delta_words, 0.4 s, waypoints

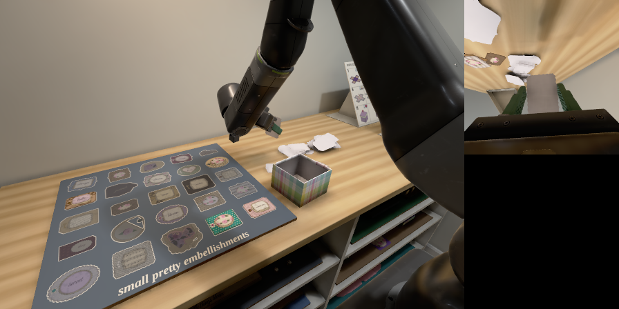R 130 299 716, 59 59 56, -67 -4 74, 58. Base. Camera 403, -1 49 87, 100 1 0

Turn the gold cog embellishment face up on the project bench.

R left 44 down 57 near 7 tipaway 11 ccw 6 tipright 14 close 2
